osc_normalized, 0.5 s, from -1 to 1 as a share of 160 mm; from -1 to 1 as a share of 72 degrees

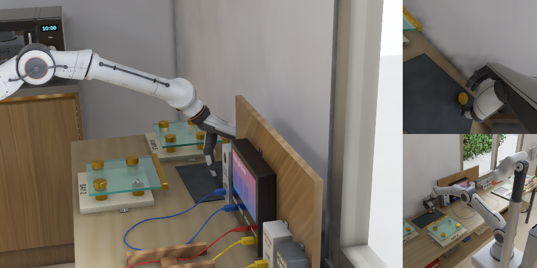R 909 46 56, 3 -14 -99, 99 15 1, 56, tips 21 28 177, 33 106 178, 9 105 178, -14 57 94, -30 56 85. Base. Camera 554 -1736 829, 14 93 -34, 99 -16 -3

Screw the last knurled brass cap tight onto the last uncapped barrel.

[0.005, -0.003, 0.082, 0.074, -0.006, -0.266, 0.18, 0.000, 0.000, 0.000, 0.000, 0.000, 0.000, 0.000, 0.000, 0.000, 0.000, 0.000, 0.000, 0.000, 0.000, 0.000, 0.000, 0.000, 0.000]
